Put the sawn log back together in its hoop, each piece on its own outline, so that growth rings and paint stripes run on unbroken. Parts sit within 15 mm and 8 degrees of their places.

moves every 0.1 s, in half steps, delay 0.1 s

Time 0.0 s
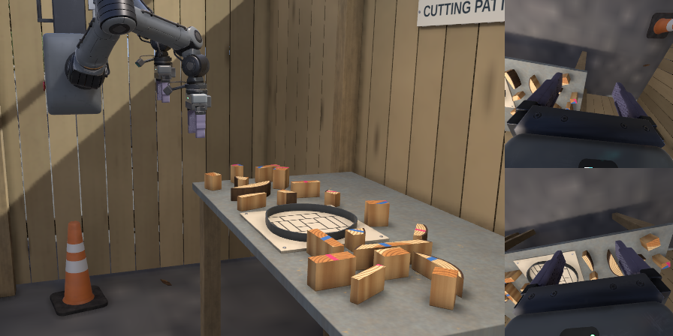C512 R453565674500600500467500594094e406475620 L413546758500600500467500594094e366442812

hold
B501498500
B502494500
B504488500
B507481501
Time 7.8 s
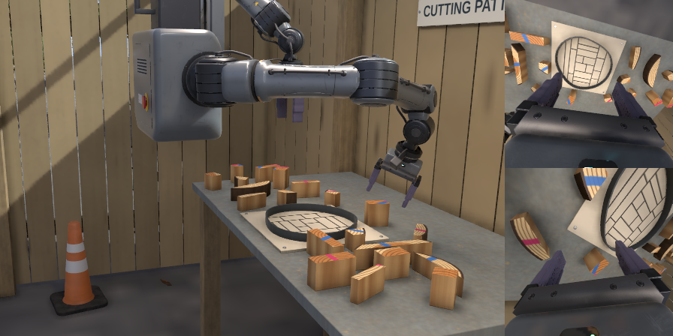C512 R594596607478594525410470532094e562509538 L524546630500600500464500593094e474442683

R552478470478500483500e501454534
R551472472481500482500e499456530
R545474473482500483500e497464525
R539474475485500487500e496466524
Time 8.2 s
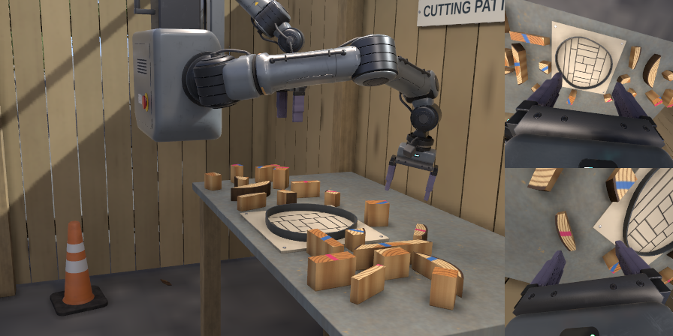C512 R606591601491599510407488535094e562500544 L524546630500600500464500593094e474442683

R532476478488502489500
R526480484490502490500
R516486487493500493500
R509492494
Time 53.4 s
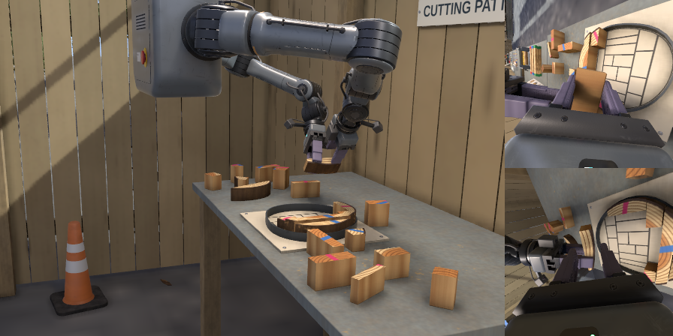C512 R558574641485574565519567428043e559496526 L545584646494565425485574565048e487508732

R495520518
R495522518
R496522519
R497520515
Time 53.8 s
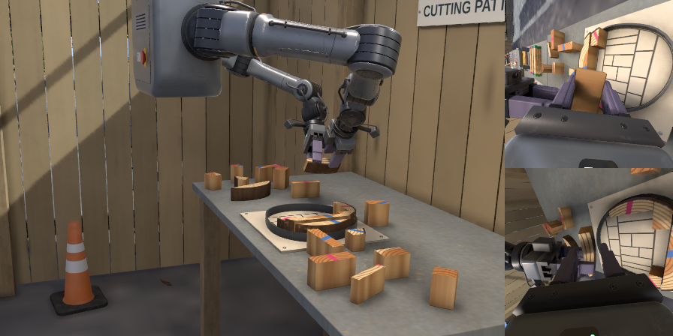C512 R556579645485574565519567428043e560500530 L545584646494566425485574566048e487508732

R497514512
R498508506
R499504504
hold
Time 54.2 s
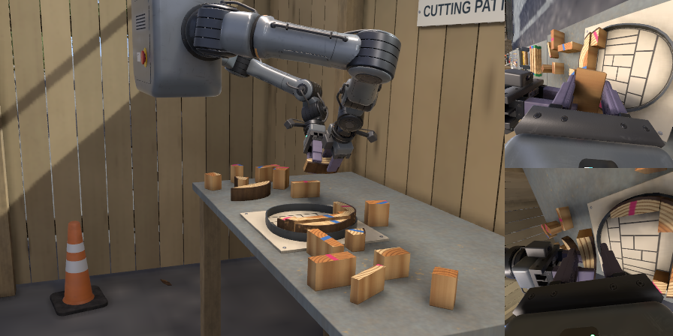C512 R556581647485574565519567428043e560501532 L545584646494565425485574565048e487508732

hold
hold
R501500498500500500477
hold
R500500500
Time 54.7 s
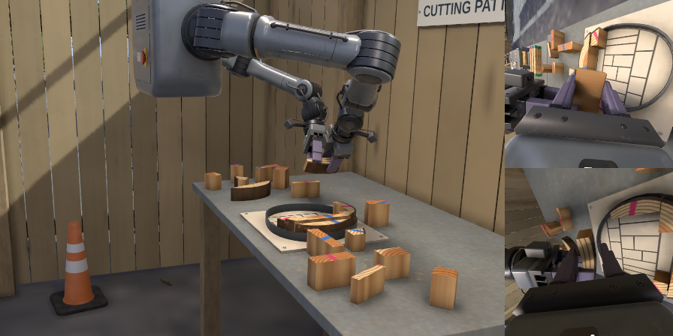C512 R556582647485574565519567428041e560501532 L545584646494565425485574565048e487508732

hold
hold
hold
R500500500500500500493
hold
hold
L500500500500500500513
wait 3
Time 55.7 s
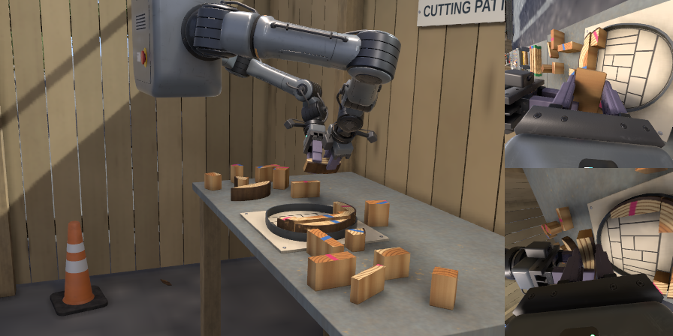C512 R556581647485574565519567428026e560501532 L545584646494566425485574565048e487508732

hold
hold
L501498503
L500494507
L501482520
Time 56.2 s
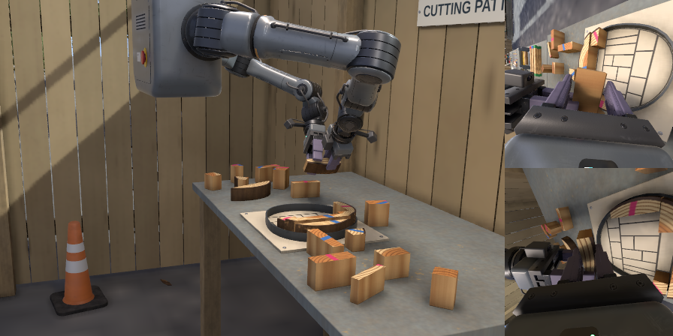C512 R556582647485574565519567428026e560501532 L545584646494565425485574565061e486508733

L502468536
L502452550
L499440558503502499500
L486450566509504497500
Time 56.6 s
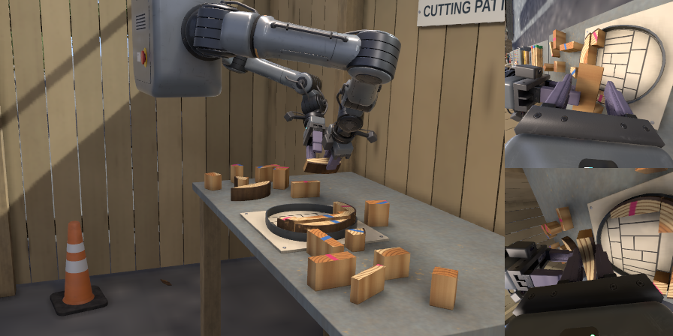C512 R556581647485574565519567428026e560501532 L545575655494566425485574566061e482501737

L470480576519504494500
L455508588526506494500e455460530
L447520595532508493500e458456529
L448522598533508491500
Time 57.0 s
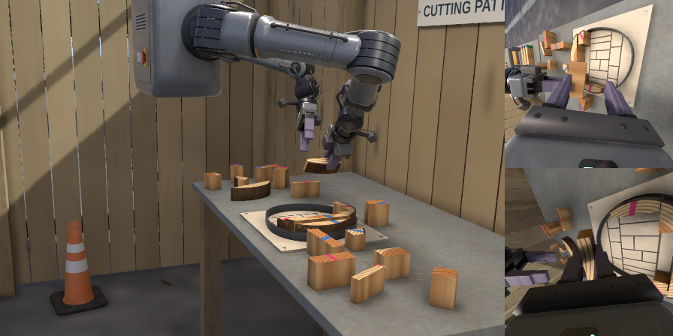C512 R556582647485574565519567428026e560501532 L538572673495577437491563577061e473492744

L448524598532508493500
L445524598533510494500
L448522598533510494500
L448522598532508495500e453480516
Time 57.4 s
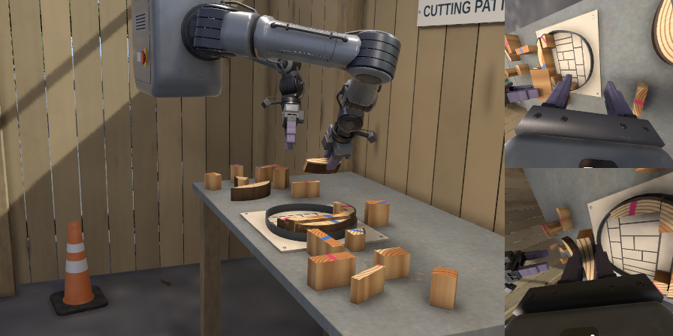C512 R556582647485574565519567428026e560501532 L526577695497591458500542591061e461488749

L447522599534508497500
L448520598535510495500
L448522598532510495500
L452520588528510498500
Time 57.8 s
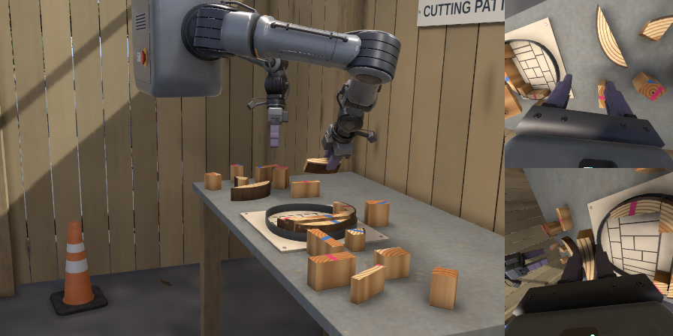C512 R556582647485574565519567428026e560501532 L516582714499598479507521598061e453486752

L459514574526508498500
L473510554520506499500
L486506531510502500500
L494502513504500501500
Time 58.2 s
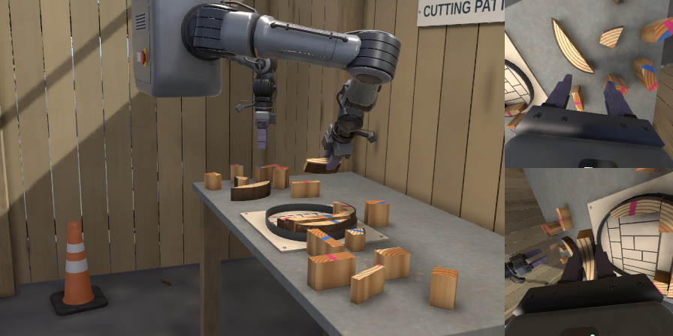C512 R556582647485574565519567428026e560501532 L507585732500600499513501599061e443487753

L498500503503500499500
L500500500
hold
hold
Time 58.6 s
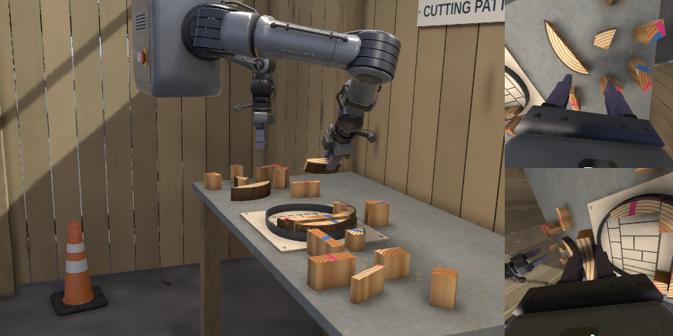C512 R556582647485574565519567428026e560501532 L506585733500600500513500599061e442487753

hold
R497500498499502502500
R493500495497506505500
R483500489489514509500
R474502482480522515500
R461502476474532521500
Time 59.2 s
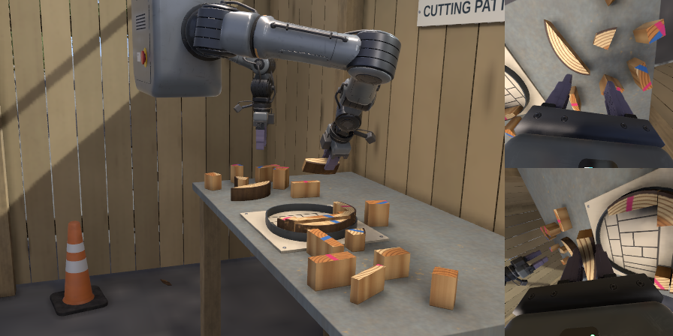C512 R553582645486577562509563423026e560500532 L506585733500600500513500599061e442487753

R450504471470542523500e506488516
R448504467467548523500e508484527
R447504464466550521500
R446502466466550518500
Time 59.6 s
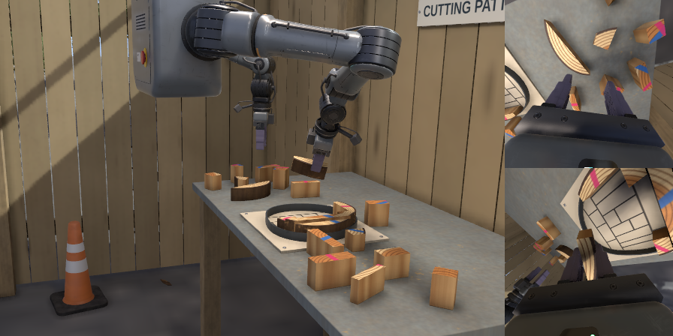C512 R543583638490588546473542414026e562498537 L506585733500600500513500599061e442487753

R446502466467552516500
R446502466467556513500
R446502466468556512500
R446502466468556507500e505488574
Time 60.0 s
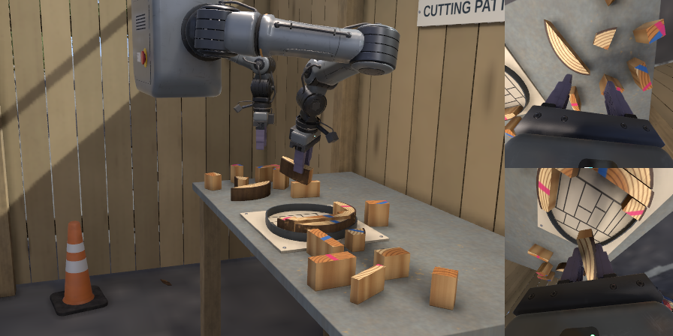C512 R531583630494596526436517425026e563497549 L506585732500600500513500599061e442487753

R446502466471556504500e501472583 Le501492498
R449506468472554502500e498450591
R455516470476550500500e491448591
R470542477482534498500e490490568
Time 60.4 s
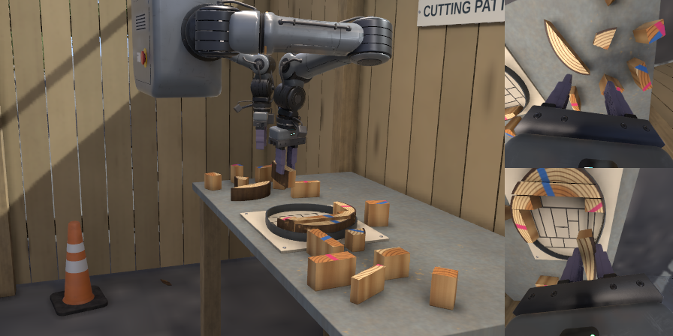C512 R519584623499600506410502455026e563488568 L506585733500600500513500599061e443486753

R483564489491518499500e494536534
R492570497e494550515
R498556499
R502536501
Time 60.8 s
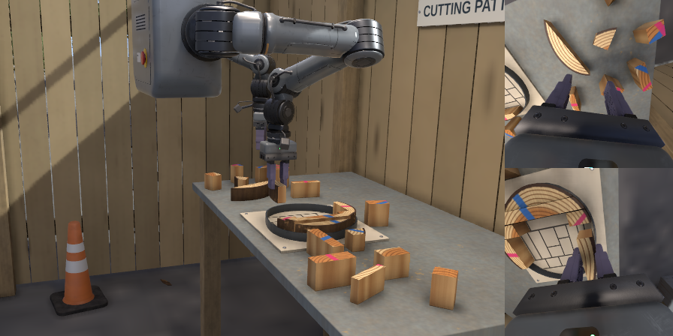C512 R516596621500600500406500467026e561494573 L506585732500600500513500599061e443486753

R500518500
hold
hold
hold
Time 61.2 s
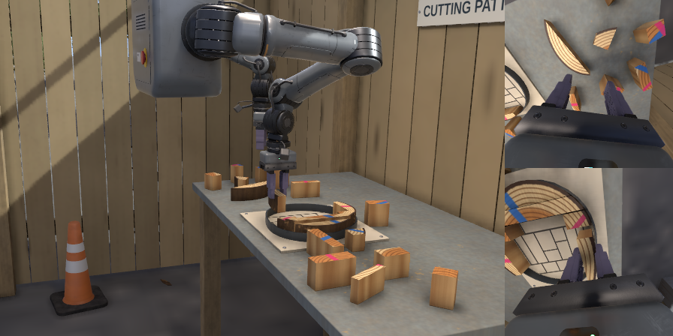C512 R516601621500600500406500467026e561498573 L506585733500600500513500599061e443486753

hold
R500500500
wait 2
R500506500499500502500
R500514500
R500522500
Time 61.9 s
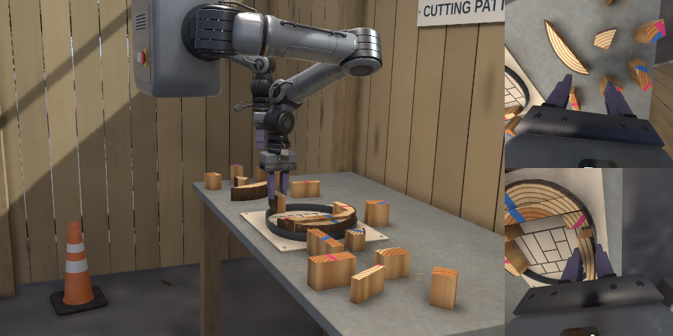C512 R516603621499600500406499467026e561499573 L506585733500600500513500599061e443486753

R500528500
R500532500
R500534500
R498536499
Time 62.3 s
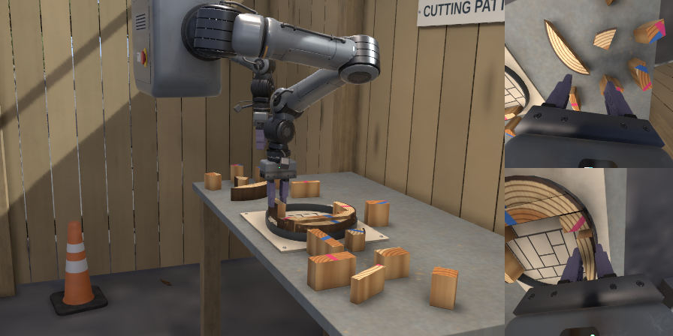C512 R516610621499600500406499467026e560504573 L506585733500600500513500599061e443486753

R499536497
R498528496e496514502
R498518496
R498510499
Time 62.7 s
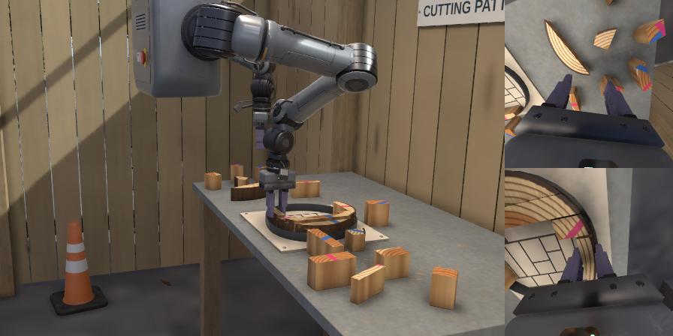C512 R516616620499600500406499467026e559508574 L506585733500600500513500599061e443486753

R500506500
hold
hold
R501500498500500500525 L500500500500500500503
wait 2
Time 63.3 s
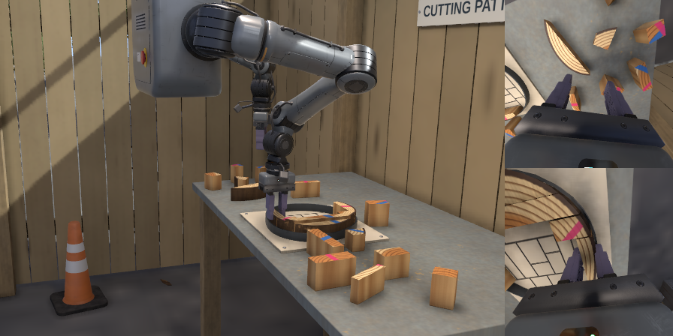C512 R515617620499600500406499467026e559509574 L506585733500600500513500599061e443486753

hold
hold
hold
R500494500 L496502502
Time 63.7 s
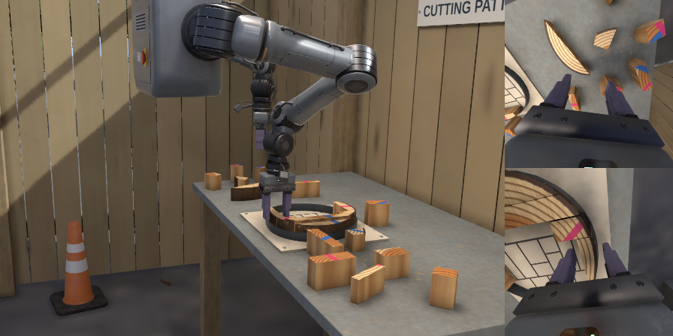C512 R516617620499600500406499467051e559509574 L506585733500600500513500599064e443486753

R500482500 L489506505500502500500
R503462499 L474518514500506500500
R506442495 L451534525500512500500
R518442481 L435548531500516500500
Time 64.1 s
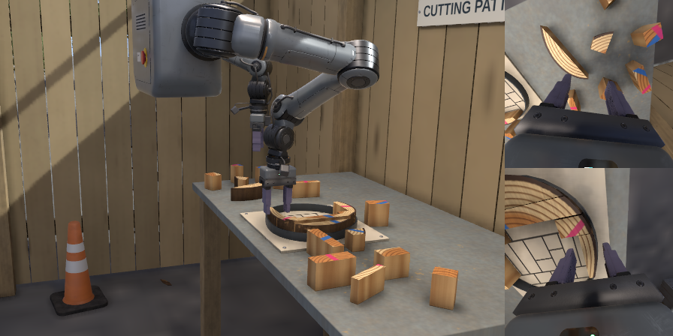C512 R516608620499600500406499467051e561503572 L500589736500600500518500598064e437488754

R534464460e516458448 L434558533500516500500
R553486437500498500500 L449562525500512500500
R568496415 L471560514500506500500
R570500400500498500500 L489550505
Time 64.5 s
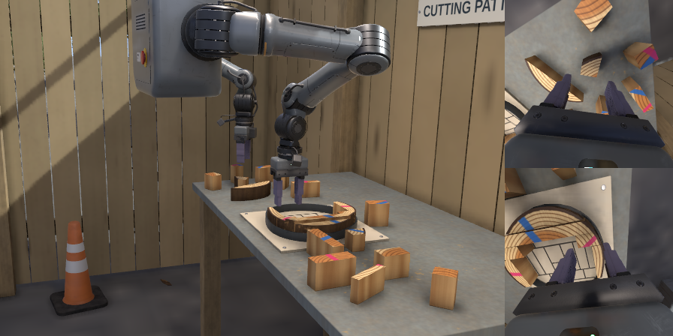C512 R527604607500600500406500466051e563496554 L489603741500600500527500596064e429492753

R564500391500496500500 L497534501
R555500387e470492353 L500518500
R546500386500498500500e452506351 L500508500
R536500394498498499500e445508368
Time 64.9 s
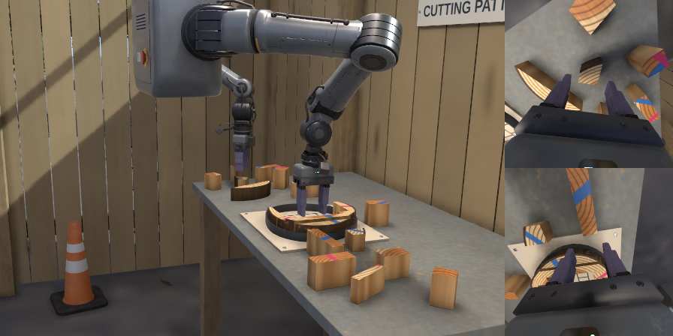C512 R540603582499600500407500464051e557494521 L489608741500600500527500596064e431494753

R523500414498498499500e448504402
R513502441e464496439
R507502468
R503500488
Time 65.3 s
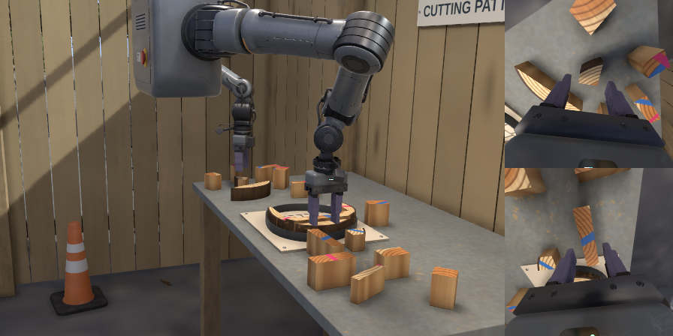C512 R543604568500600500407500463051e549494507 L489608741500600500527500596064e431493753

hold
hold
hold
R502508501
R501518498
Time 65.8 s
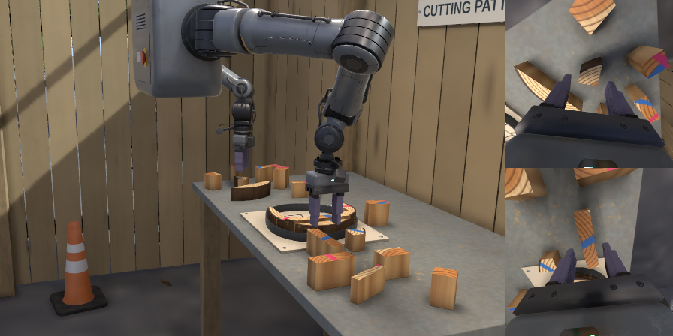C512 R544604568500600500407500463051e549494506 L489608741500600500527500596064e431493753

R501528498e497524498
R501532498e494532498
R498532499
R500526500
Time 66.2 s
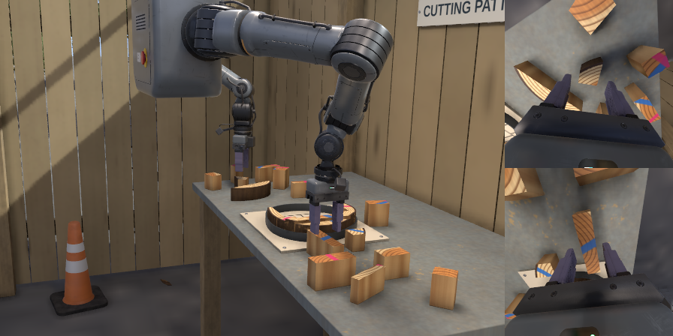C512 R544610567500600499407499463051e548500506 L489608741500600500527500596064e431493753

R502518501500498500500
R502512501
R500506500
hold
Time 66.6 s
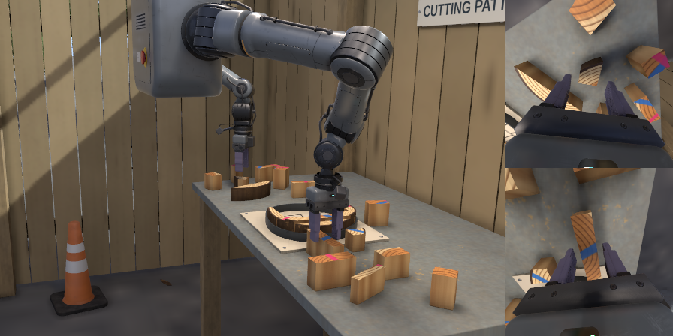C512 R544614567500600499407499462051e549501507 L489608741500600500527500596064e431493753

hold
R500500500501500498472
hold
hold
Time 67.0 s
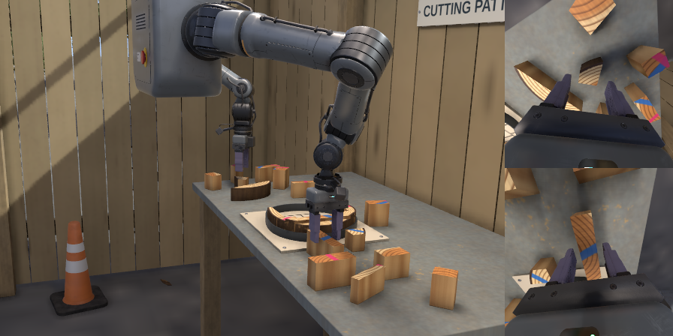C512 R544614567500600500407500462051e548501507 L489608741500600500527500596064e431493753

hold
hold
hold
R500494500
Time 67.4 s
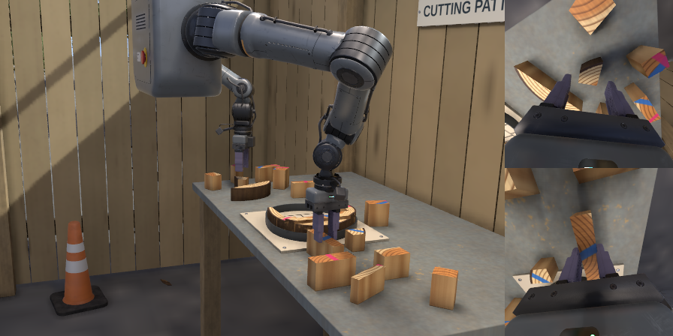C512 R544614567500600500407500462030e548501507 L489608741500600500527500596064e431493753

R500484500500500500492
R501460503500498500500
R502428508500494500500
R501414523500482500500
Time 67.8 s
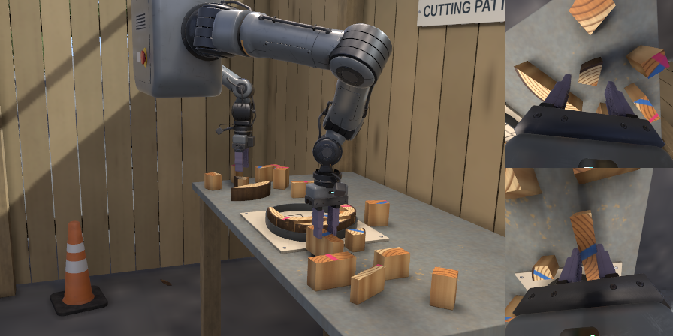C512 R544607568500600500408500461030e547497504 L489608741500600500527500596064e431493753

R502420543499464502500e525462531
R503444567499442502500e542470563
R504472590500424500500e552480594
R503492602500412500500
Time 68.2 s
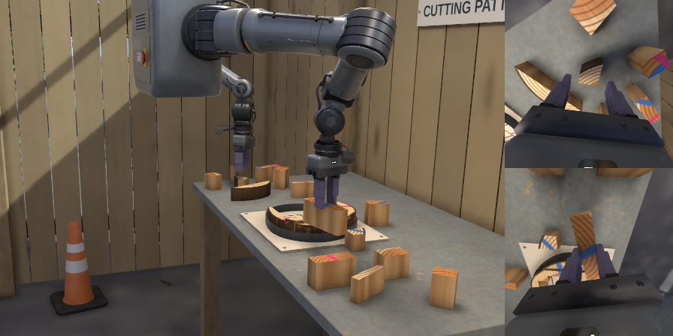C512 R544593577500600500421500438030e552492511 L489608741500600500527500596064e431493753

R503500606500408500500
R504500607500410500500
R505500605502412501500e522490610
R502504593502420501500
